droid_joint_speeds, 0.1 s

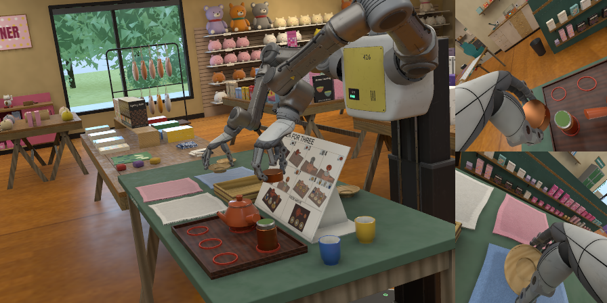R joints 33 98 -87 112 4 -32 116, 481 -575 80, 2 0 -100, 91 -42 2, 96, tips 9 -7 134, 25 108 136, 6 103 135, -11 102 131. L joints 106 61 -114 112 -118 58 -80, 603 213 236, -1 0 -100, -97 -26 1, 51, tips 13 -15 134, 26 -82 135, 8 -82 135, -11 -47 60. Torso joints 790. Base. Camera 1157 1382 593, -34 -92 -21, -92 37 -11

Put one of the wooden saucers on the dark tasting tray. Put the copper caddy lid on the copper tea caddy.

[0.00, 0.00, 0.00, 0.01, 0.00, -0.01, 0.00, 0.22, 0.000, 0.000, 0.000, 0.000, 0.000, 0.000, 0.000, 0.000, 0.000, 0.000, 0.000, 0.000, -0.29, -0.28, -0.04, -0.28, -0.26, -0.25, 0.03, 0.65, 0.000, 0.000, 0.000, 0.000, 0.000, 0.000, 0.000, 0.000, 0.000, 0.000, 0.000, 0.000, 0.002, 0.000, 0.000, 0.00]
